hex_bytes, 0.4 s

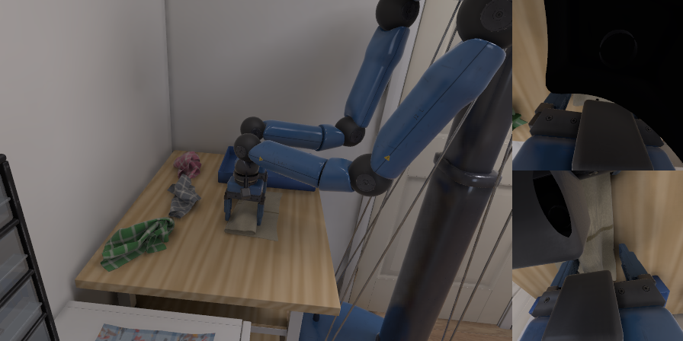R 13 556 950, 1 100 -1, -98 1 17, 76. L -1 566 833, 0 100 0, 99 0 -17, 84. Base. Camera 583, 3 44 90, 100 -6 0

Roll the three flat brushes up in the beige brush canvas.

8008048578008008002FF8008008008008008001A9800800800
